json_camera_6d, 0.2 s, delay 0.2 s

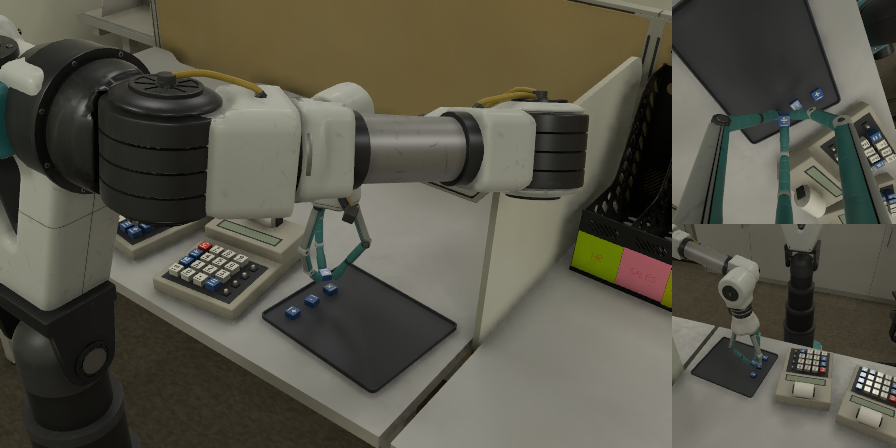R -17 78 1269, -8 81 58, -97 -19 13, 20, tips 0 -17 199, 14 8 199, -13 9 199. Camera 821, 1 -84 -55
{"arm": {"position": [-0.017, 0.078, 1.269], "rotation": [-0.216, 0.552, -0.805, -0.973, -0.190, 0.131], "gripper": 0.020, "thumb": [0.000, -0.017, 0.199], "index": [0.014, 0.008, 0.199], "middle": [-0.013, 0.009, 0.199]}}

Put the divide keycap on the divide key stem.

{"arm": {"position": [-0.054, 0.063, 1.275], "rotation": [0.485, 0.588, -0.648, -0.862, 0.197, -0.466], "gripper": 0.004, "thumb": [0.000, -0.013, 0.198], "index": [0.010, 0.005, 0.198], "middle": [-0.010, 0.007, 0.198]}}
